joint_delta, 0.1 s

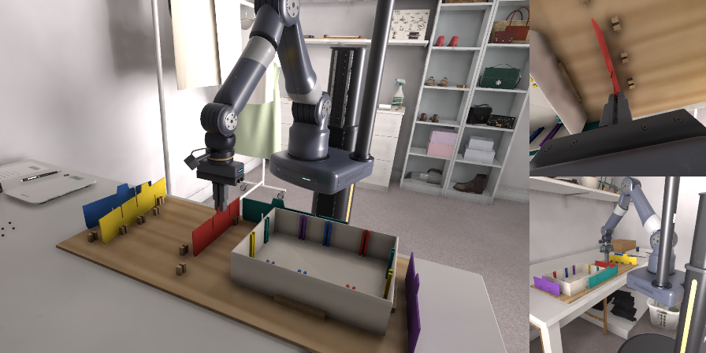R joints -7 45 90 0 44 -12, 509 60 94, 0 0 -100, 33 -94 0, 4. Torso joints 496. Base. Camera 955 624 452, -68 -64 -36, -69 72 4

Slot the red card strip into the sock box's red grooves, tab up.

R500500500500500500496 B500500500
